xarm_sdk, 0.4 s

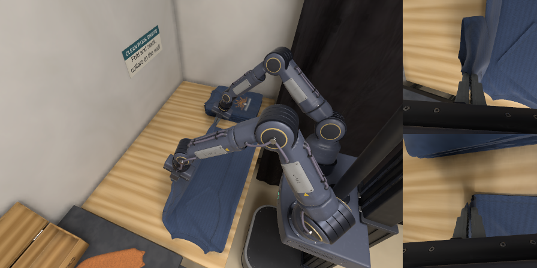R 593 -320 76, 32 0 -95, -95 1 -32, 4. L 595 180 203, 33 0 -94, -94 0 -33, 2. Base. Camera 281 555 980, 29 -61 -74, -92 -39 -5
right.set_servo_cartesian([593.3, -319.9, 75.5, -161.1, 0.1, -90.3])
right.set_gripper_position(34)
left.set_servo_cartesian([595.0, 180.2, 203.3, -160.8, 0.1, -90.1])
left.set_gripper_position(18)
base.move(0.0, 0.0, 0.0)

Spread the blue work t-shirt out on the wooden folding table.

right.set_servo_cartesian([582.4, -319.0, 72.5, -158.6, 0.1, -90.3])
right.set_gripper_position(10)
left.set_servo_cartesian([561.9, 180.2, 191.8, -158.3, 0.3, -90.1])
left.set_gripper_position(0)
